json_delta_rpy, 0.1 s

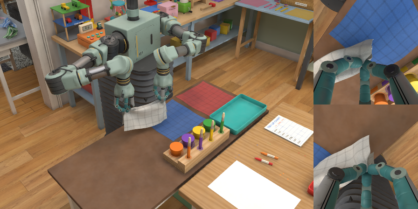R 285 -383 146, 0 0 -100, -99 -11 0, 2, tips 0 -6 145, 7 8 143, -8 7 142. L 370 -206 145, 0 0 -100, 40 91 0, 1, tips 0 1 145, 12 -8 143, -7 -6 143. Base. Camera 1126 -1191 1009, -51 63 -59, 78 62 -1

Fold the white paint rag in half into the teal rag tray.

{"right": {"grip": 0.05}, "left": {"grip": 0.00}, "base": {"forward": 0.4, "left": 3.0, "turn_left": -0.2}}
